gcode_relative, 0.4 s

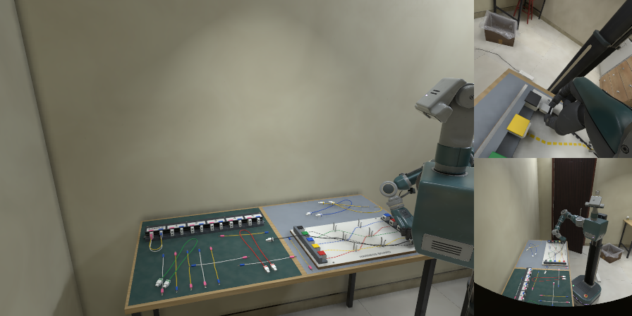R 121 -372 37, -12 -10 -99, -74 67 3, 5, tips 15 34 124, 16 63 126, 6 45 62, -10 43 56, -22 42 51. Base. Camera 88 929 745, 55 -78 -29, -82 -57 -2

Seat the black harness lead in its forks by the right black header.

G91 G1 X4.3 Y6.0 Z-0.2 A4.3 B-4.8 C-0.7 S0.0
M100 (thumb) 2.4 24.6 -9.0
M100 (index) 4.2 -25.1 -10.4
M100 (middle) 0.1 -1.5 5.6
M100 (ring) 0.3 -3.2 4.4
M100 (little) 1.3 -2.6 4.0
